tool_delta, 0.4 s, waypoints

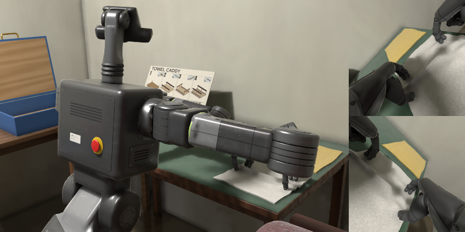R 363 568 1106, 1 100 1, 58 -2 81, 56, tips 15 12 124, 24 83 126, 6 83 125, -10 40 66, -21 39 60. L 230 567 1241, 2 100 1, -83 2 -56, 41, tips 15 -19 124, 23 -75 125, 6 -75 125, -10 -41 66, -21 -39 59. Base. Camera 1349, -1 29 96, 100 3 0

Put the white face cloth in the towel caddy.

R500500502500500500499t500500500i500500500m500499500r500500500l499500500 L500500502500500500502t500502500i500500500m500499500r500500499l500500500 B500500500
